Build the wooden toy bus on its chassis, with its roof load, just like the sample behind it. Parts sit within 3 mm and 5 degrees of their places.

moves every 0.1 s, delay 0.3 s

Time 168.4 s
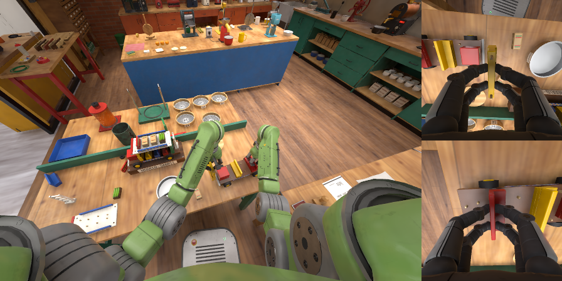C554 R563686349498600499405498468002t519492646i518510646m482511646r482493646e551634274 L499659329500600499406500467005t518510645i518489646m482489646r482510646e464624266

hold
R499500499
R499501499
R499502499
R499503499
R499503499
hold
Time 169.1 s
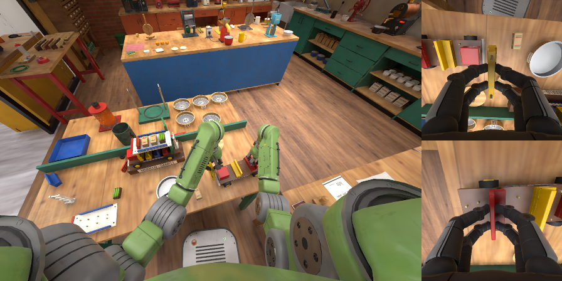C554 R563686349498600499405498468002t519492646i518510646m482511646r482493646e551635274 L499659329500600499406500467005t518510645i518489646m482489646r482510646e464624266

hold
hold
Rt500515493i500476487m500477488r500522488
Rt501500500i500499500m500499500r500501500
Rt500499500i500501500m500501500r500499500
Rt500499500i500501500m500501500r500499500
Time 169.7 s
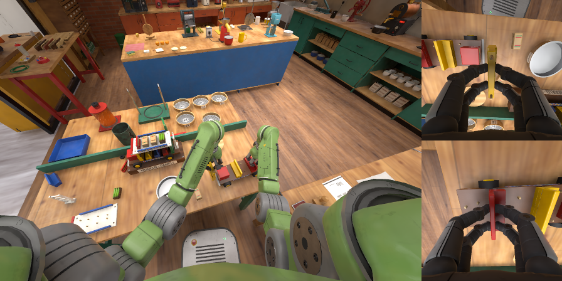C554 R563688349498600499405498468002t519492646i518510646m482511646r482493646e551635274 L499659329500600499406500467005t518510645i518489646m482489646r482510646e464624266

Rt500499499i500501499m500501499r500499499
Rt500498499i500502499m500502499r500499499
Rt500494500i500506500m500506500r500492500
Rt500494500i500505500
Ri500503500m500503500r500495500
Rm500499500r500498500
Rm500499500
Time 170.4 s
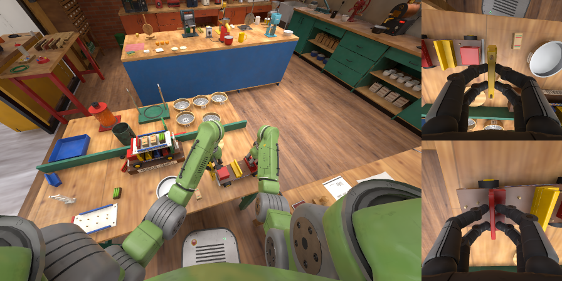C554 R563688349498600500405498468012t519487646i518515646m482516646r482488646e551635274 L499659329500600499406500467005t518510645i518489646m482489646r482510646e464624266

hold
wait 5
R500491498 L508499501t500474485i500541469m500540472r500462475
R500482499 L518499504
R502476503500502499500 L528498507501500499500e515495514
R505475509499505499500t500496500i500503500m500503500r500496500e501494506 L536498510e519490515
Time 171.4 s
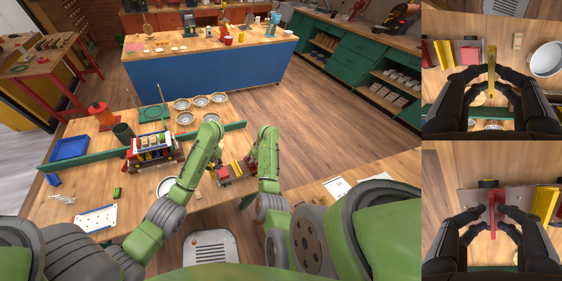C554 R563686349498600500405498468019t519483646i518518646m482518646r482483646e551635274 L500659329500600499406500467005t518510645i518489646m482489646r482510646e465624267

R510482521500510499500e506489525 L541499512e523488517
R515492531499515499500i500503500m500503500e504491518 L542501512501501499500e524490518
R516497532500515499500t500496500i500505500m500505500r500495500 L536508510501501498500
R514499528500513500500i500504500r500496500 L526517506
R509498521501510500500t500494500i500506500m500507500r500494500 L513521502
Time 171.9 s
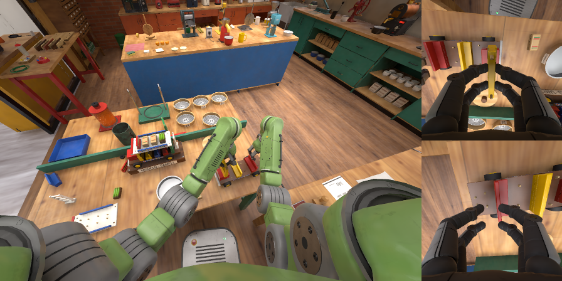C553 R566677356500600500402500479025t519479646i518520646m482520646r482480646e553631280 L517659335500600500406500467005t518510646i518489646m482489646r482510646e473620274

R505499512501507499500t500497500i500503500m500503500r500497500 L503523499
R502498505501504499500t500493500i500507500m500507500r500493500 L498521497
Ri500506500 L498516497
L499508499
L499502500
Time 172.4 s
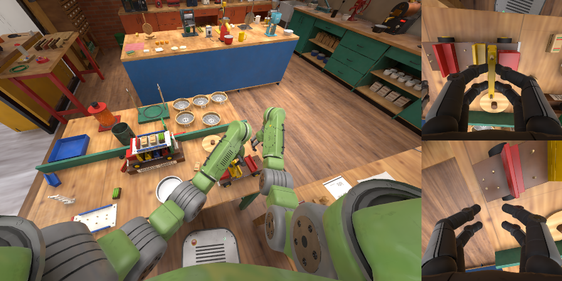C554 R572677367500600499400500499037t519473646i518526646m482527646r482473647e556625292 L527669337501600500405501468005t518510646i518489646m482489646r482510646e479621276

hold
hold
hold
hold
R498499498 L499498497
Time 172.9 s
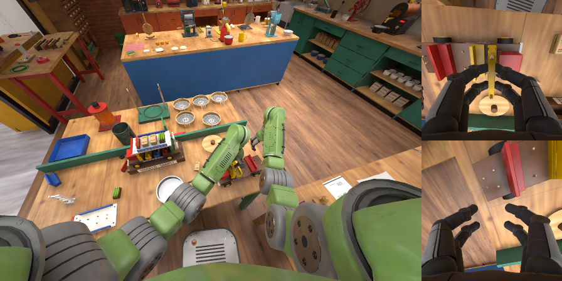C554 R572676368500600500400500499048t519468646i518532647m482532646r482468647e556625293 L527673337502600500405502468005t518510646i518489646m482489646r482510646e479624276

R498499498
hold
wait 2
L498501498
L496503498501500501500
L496503498
